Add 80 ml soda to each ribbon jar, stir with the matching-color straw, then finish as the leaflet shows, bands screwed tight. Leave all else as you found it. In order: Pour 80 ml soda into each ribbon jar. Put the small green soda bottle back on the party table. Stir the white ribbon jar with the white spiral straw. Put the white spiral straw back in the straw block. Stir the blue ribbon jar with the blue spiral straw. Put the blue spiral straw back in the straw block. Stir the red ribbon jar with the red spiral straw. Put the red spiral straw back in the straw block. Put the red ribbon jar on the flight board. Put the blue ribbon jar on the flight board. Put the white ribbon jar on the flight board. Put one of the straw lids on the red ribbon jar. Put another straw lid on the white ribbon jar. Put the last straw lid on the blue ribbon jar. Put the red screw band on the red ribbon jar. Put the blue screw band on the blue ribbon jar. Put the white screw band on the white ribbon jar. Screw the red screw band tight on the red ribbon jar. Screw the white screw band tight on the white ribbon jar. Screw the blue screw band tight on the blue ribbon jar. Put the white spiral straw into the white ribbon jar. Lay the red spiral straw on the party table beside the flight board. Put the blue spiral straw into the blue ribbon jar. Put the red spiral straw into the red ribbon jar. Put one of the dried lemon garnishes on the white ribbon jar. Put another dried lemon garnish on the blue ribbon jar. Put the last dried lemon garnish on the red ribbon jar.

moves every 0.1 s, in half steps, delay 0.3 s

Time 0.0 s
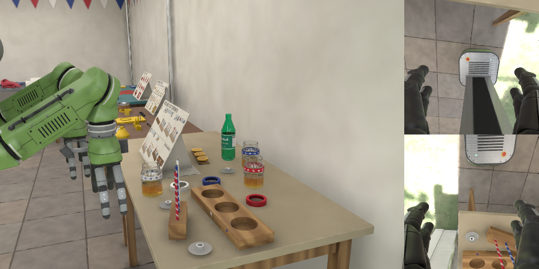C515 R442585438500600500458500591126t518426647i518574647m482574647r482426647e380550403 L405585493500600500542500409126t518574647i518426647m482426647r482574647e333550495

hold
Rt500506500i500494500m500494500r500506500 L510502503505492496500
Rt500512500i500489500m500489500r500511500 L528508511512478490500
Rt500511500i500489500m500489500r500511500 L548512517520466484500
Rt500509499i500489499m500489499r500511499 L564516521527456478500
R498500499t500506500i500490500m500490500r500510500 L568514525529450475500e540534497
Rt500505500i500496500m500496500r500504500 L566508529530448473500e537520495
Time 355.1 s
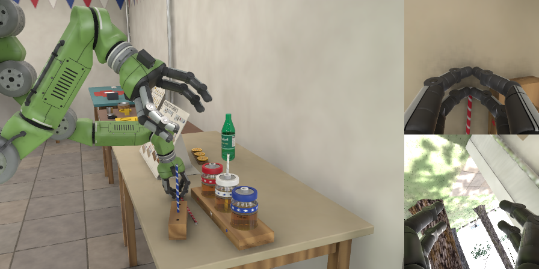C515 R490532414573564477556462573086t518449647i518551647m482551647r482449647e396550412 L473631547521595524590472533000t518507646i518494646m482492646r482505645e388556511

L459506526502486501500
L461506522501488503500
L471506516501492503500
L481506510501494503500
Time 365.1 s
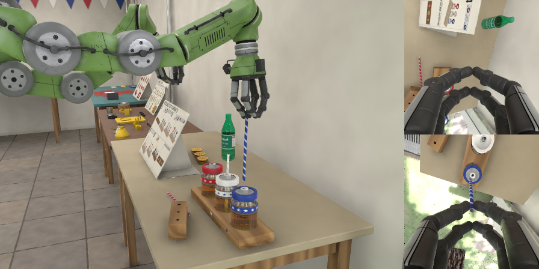C515 R529544478508599488577501564003t519492647i518510647m482507646r482495646e459504449 L473532572544585529572448546000t518507646i518494646m482491646r482504646e397531525

hold
R495496497
hold
R495498497
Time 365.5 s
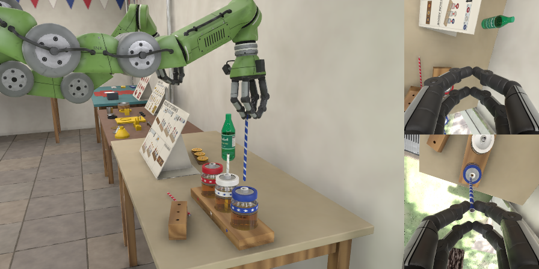C515 R529545478509599488577501564003t519492647i518510647m482507646r482495646e459505449 L473532572544585529572448546000t518507646i518494646m482491646r482504646e397531525

hold
hold
R496504498
R496512500
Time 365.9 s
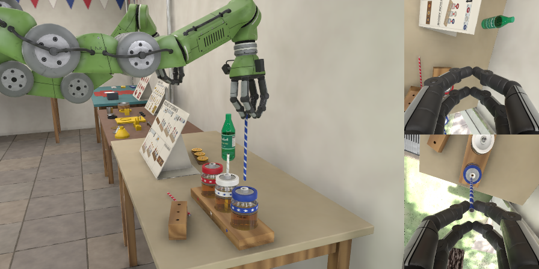C515 R529544478509599488577501564003t519491647i518510647m482507646r482495646e459505449 L473532572544585529572448546000t518507646i518494646m482491646r482504646e397531525

R496518500
R495522502
R496518500
R496510498
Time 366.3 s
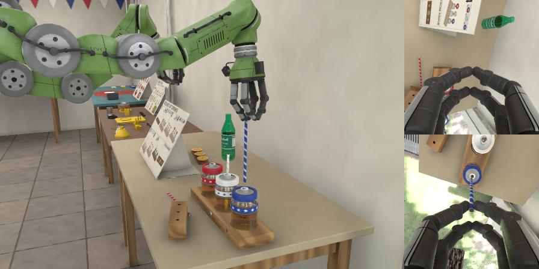C515 R529546479509599488577501564003t519491647i518510647m482507646r482495646e459506449 L473532572544585529572448546000t518507646i518494646m482491646r482504646e397531525

hold
R496500498
hold
hold
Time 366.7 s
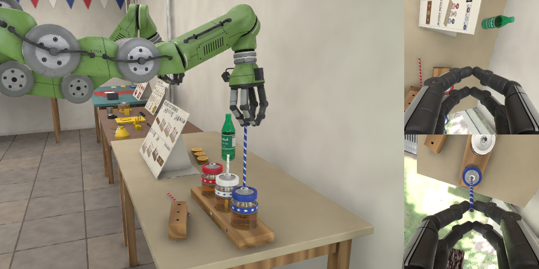C515 R529550479509599488577501564003t519491647i518510647m482507646r482495646e458508449 L473532572544585529572448546000t518507646i518494646m482491646r482504646e397531525

hold
R497498496
R497502496
R497508496
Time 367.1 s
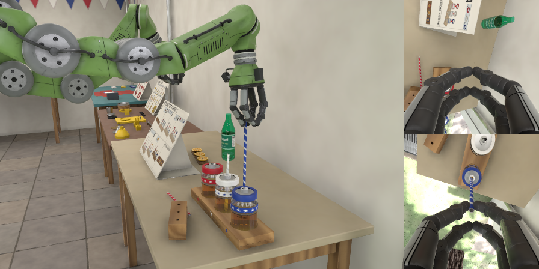C515 R529550480509599488577501564003t519491647i518510647m482507646r482495646e458508449 L473532572544585529572448546000t518507646i518494646m482491646r482504646e397531525

R496522498
R496536498
R495558497
R497574496
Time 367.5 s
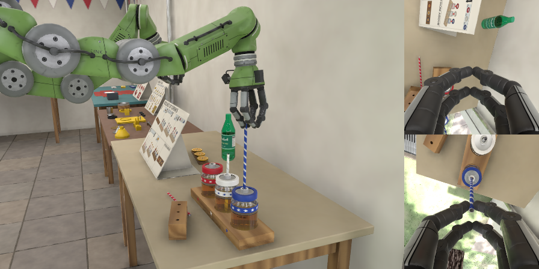C515 R529552480509599488577501564003t519491647i518510647m482507646r482495646e458508449 L473532572544585529572448546000t518507646i518494646m482491646r482504646e397531525

R497582496
R497580496
R496574498
R497560496
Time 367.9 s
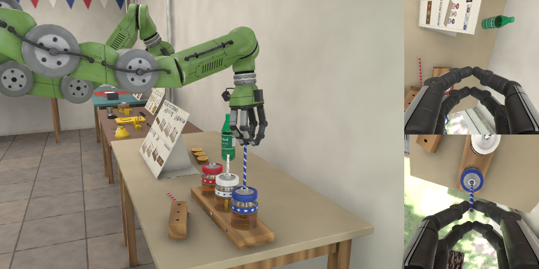C515 R529566480508599488577502564003t519491647i518510647m482507646r482495646e457513449 L473532572544585529572448546000t518507646i518494646m482491646r482504646e397531525

R496538498
R495520497
Lt500497499
hold
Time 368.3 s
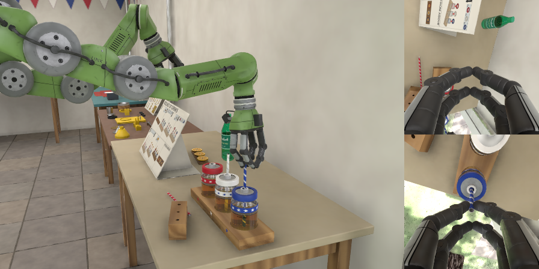C515 R529581480508599488577502564003t519491647i518510647m482507646r482495646e457517448 L473532572544585529572448546000t518507646i518494646m482491646r482504646e397531525

hold
hold
Rt500503499i500495498m500496499r500504499
R497498496t500501500i500499500m500499500r500501500
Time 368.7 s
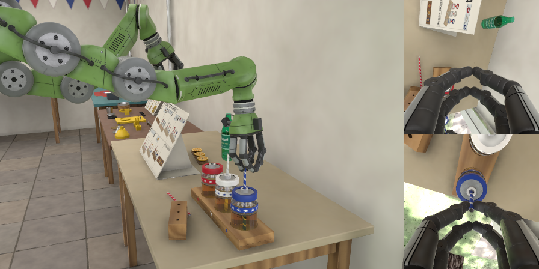C515 R529582480509599488577501564003t519491647i518510647m482507646r482495646e456518448 L473532572544585529572448546000t518507646i518494646m482491646r482504646e397531525

Rt500499500i500501500m500501500r500499500
Rt500498500i500502500m500502500r500499500 Lt500498499
Rt500498499i500502499m500502499r500498499
Rt500497500i500503500m500503500r500497500
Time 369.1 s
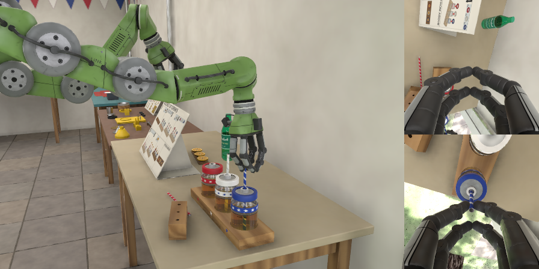C515 R529582480509599488577501564004t519491648i518511648m482508647r482494647e456518448 L473532572544585529572448546000t518507646i518494646m482491646r482504646e397531525

Rt500495500i500505500m500506500r500492500
Rt500496500i500504500r500492500
Ri500502499
Rm500502500
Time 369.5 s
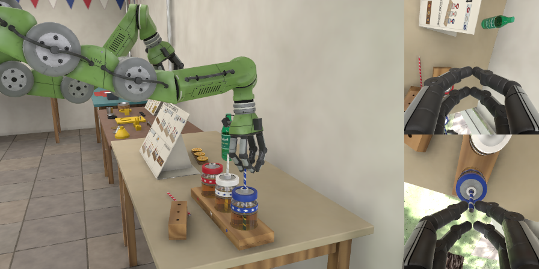C515 R529582480509599488577501564009t518488647i518513647m482510646r482492647e456518448 L473532572544585529572448546000t518507646i518494646m482491646r482504646e397531525

hold
hold
hold
hold
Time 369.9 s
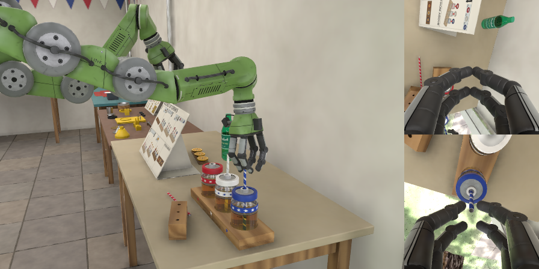C515 R529582480509599488577501564015t518484647i518516646m482515647r482485646e456518448 L473532572544585529572448546000t518507646i518494646m482491646r482504646e397531525

R497492496
R496480498
R495472497
R495470497
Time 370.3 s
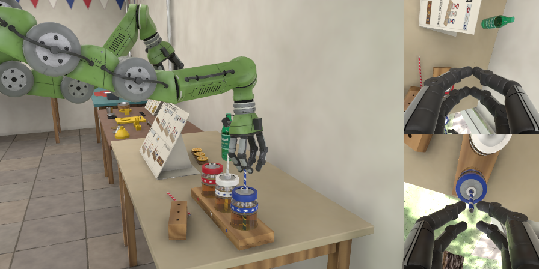C515 R529582480509599488577501564015t518484647i518516646m482515647r482485646e456518448 L473532572544585529572448546000t518507646i518494646m482491646r482504646e397531525

R497476496
hold
hold
hold
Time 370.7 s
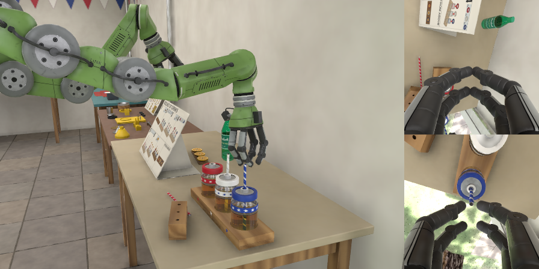C515 R529577480509599488577501564015t518484647i518516646m482515647r482485646e456518448 L473532572544585529572448546000t518507646i518494646m482491646r482504646e397531525

Rt500497501i500503501m500503501r500497501
Rt500483504i500517504m500517504r500483504
Rt500467505i500537505m500538505r500462505
Rt500453500i500550500m500551500r500450500
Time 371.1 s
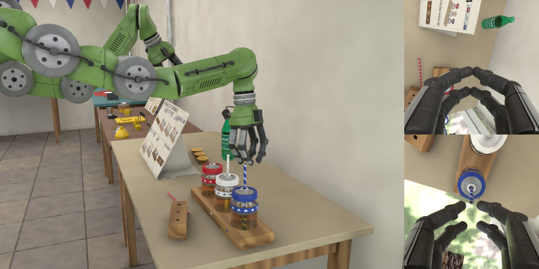C515 R529576480509599488577501564015t518484647i518516646m482515647r482485646e456517448 L473532572544585529572448546000t518507646i518494646m482491646r482504646e397531525

Rt500457496i500543496m500544496r500457496
Rt500474495
Rt500488496
hold
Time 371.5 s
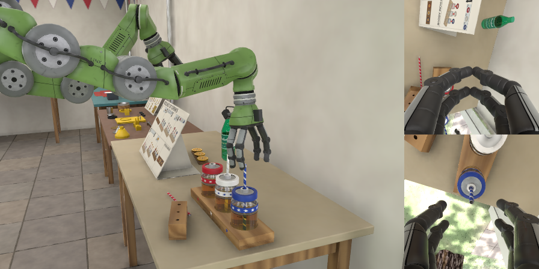C515 R529576480509599488577501564096t519444651i518556651m482556652r482444651e456517448 L473532572544585529572448546000t518507646i518494646m482491646r482504646e397531525

hold
hold
R496478498t500511501i500495500m500495500r500505500
R496462498t500514501i500489500m500489500r500511500
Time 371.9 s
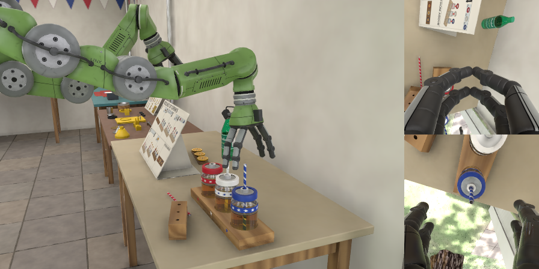C515 R529576480509599488577501564126t519426646i518573647m482574647r482427647e456517448 L473532572544585529572448546000t518507646i518494646m482491646r482504646e397531525

R496470495t500512500i500489500m500489500r500511500
R496490495t500507499i500489499m500490499r500510499
Rt500505499i500489499m500490499r500510499
Rt500504500i500489500m500490500r500511500
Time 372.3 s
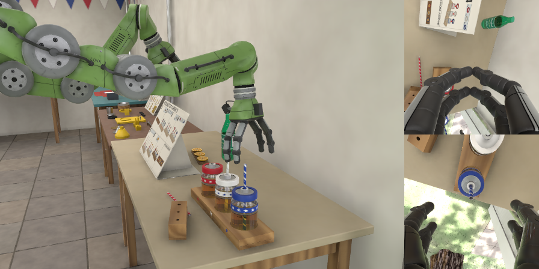C515 R529572480509599488577501564113t519437647i518566647m482566648r482435647e457516448 L473532572544585529572448546000t518507646i518494646m482491646r482504646e397531525

Rt500505500i500488500m500489500r500512500
Rt500506500i500487496m500488499r500513497
Rt500508500i500488493m500489496r500512494
Rt500508500i500488487m500488490r500513487 B500503500
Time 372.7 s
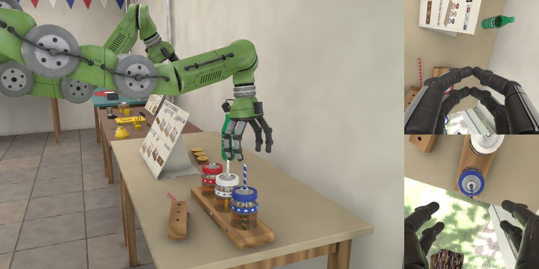C515 R529571480509599488577501564093t519443647i518553646m482554647r482447647e457516448 L473532572544585529572448546000t518507646i518494646m482491646r482504646e397531525

Rt500509499i500488488m500487485r500512487 B501509500
Rt500509495i500489491m500489488r500511490 B503517500
Rt500509491i500489496m500490493r500510495 B504525500
Rt500509488i500491499m500490498r500509499 B504532500
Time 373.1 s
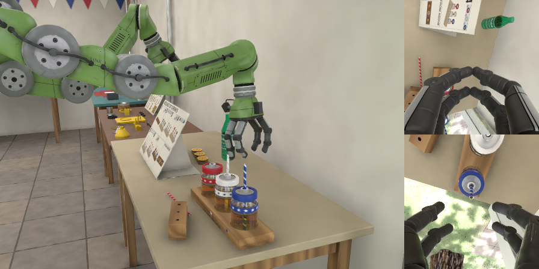C515 R529571480509599488577501564068t518452647i518536637m482538641r482464638e456516448 L473531572544585529572448546000t518507646i518494646m482491646r482504646e397531526

Rt500511488i500489499m500489499r500511499 B505538500
Rt500510493i500494500m500494500r500505500 B506544500
Rt500508497i500495500m500495500r500505500 B507549500
Rt500508499m500496500r500503500 B507554500
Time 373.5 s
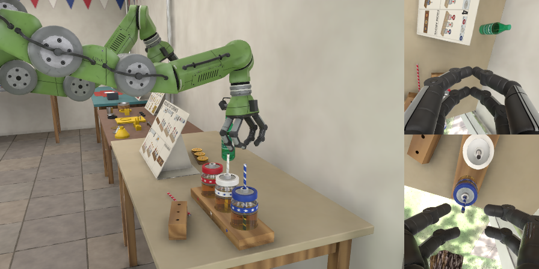C515 R527572492508599488577501564043t518465636i518524631m482525631r482476631e455516458 L471532583543585529572448546000t518507646i518494646m482491646r482504646e395531536

B508556500
Rt500505500 B508559500
Rt500505500 B508560500
Rt500505500 B508561500
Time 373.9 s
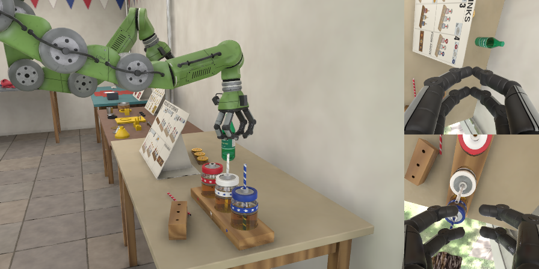C515 R522571514509599488577501564026t518476631i518518631m482519631r482482631e450516479 L467531605544585529572448546000t518507646i518494646m482491646r482504646e391531556

Rt500501499i500497499m500497499r500503499 B509560501
Rt500501500i500500499m500499500r500500501 B508559501
Rt500501500r500499500 B508556500
Ri500501500m500501500r500499500 B507552499
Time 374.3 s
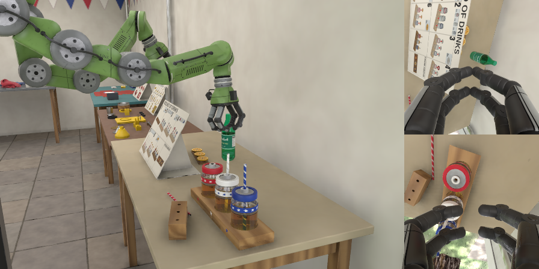C515 R517571540509599488577501564019t518482631i518517631m482517631r482483630e445516505 L461532632544585529572448546000t518507646i518494646m482491646r482504646e386531582

B507547500
Rm500501500 B506542500
B505536500
B504530500
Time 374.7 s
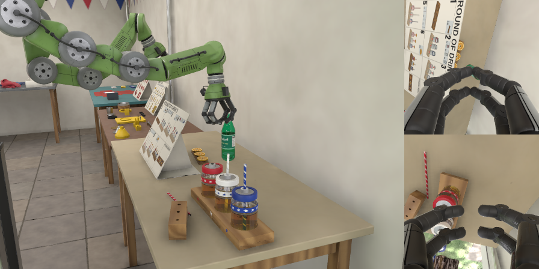C515 R512571564509599488577501564018t518483631i518517630m482516630r482483630e441516529 L457532656544585529572448546000t518507646i518494646m482491646r482504646e381531606

B503523500
B502515500
B501507500
hold
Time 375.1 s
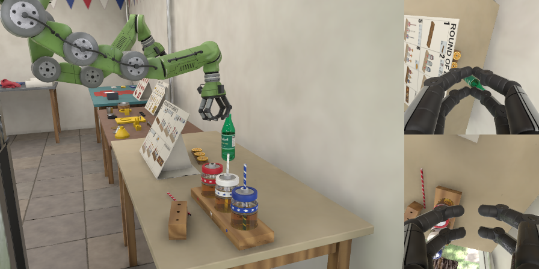C515 R510571579509599488577501564018t518483631i518517630m482517630r482483630e438516545 L454532671544585529572448546000t518507646i518494646m482491646r482504646e378531622

hold
hold
hold
hold
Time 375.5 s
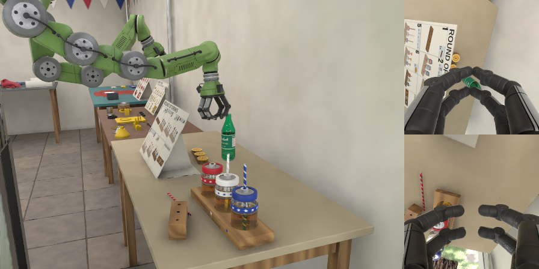C515 R509571581509599488577501564018t518483631i518517630m482517630r482483630e437516549 L453532673544585529572448546000t518507646i518494646m482491646r482504646e377531626

hold
hold
hold
hold
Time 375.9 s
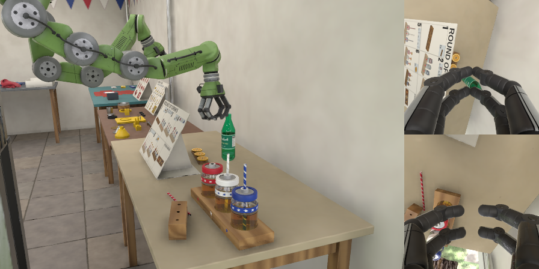C515 R509571581509599488577501564018t518483631i518517630m482517630r482483630e437516549 L453532673544585529572448546000t518507646i518494646m482491646r482504646e377531627

R482514483498502499500
R465534472496504498500
R450556462497508496500
R441566453496510495500
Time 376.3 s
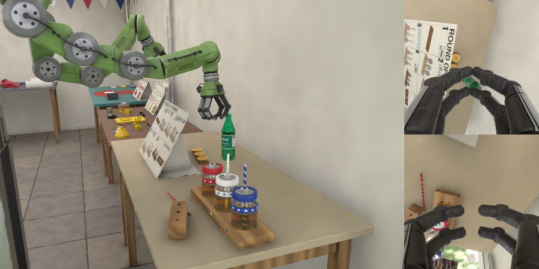C515 R509571581509599488577501564018t518483631i518517630m482517630r482483630e437516549 L453532673544585529572448546000t518507646i518494646m482491646r482504646e377531627

R435572447493510496500
R437572448493510496500 Lt500497499
R437572448495510497500
R439572449495510497500
